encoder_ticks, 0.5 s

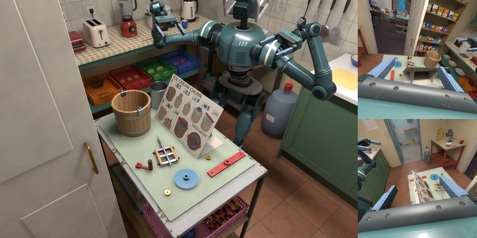R joints 70 53 -17 107 -66 81 -15, 428 -186 1337, 33 87 -38, 94 -33 6, 110. L joints 38 71 40 136 -74 88 29, 303 282 1352, 83 -48 -28, -49 -87 4, 110. Torso joints 433. Base. Camera 1368 663 1835, -58 -50 -64, -65 76 0
2850,2652,1851,3267,1296,2972,1882,110,2477,2853,2504,3594,1207,3050,2377,110,433,0,0,2048

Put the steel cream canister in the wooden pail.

2849,2651,1850,3266,1295,2972,1881,110,2476,2855,2501,3593,1206,3048,2376,110,433,20,-3,2069
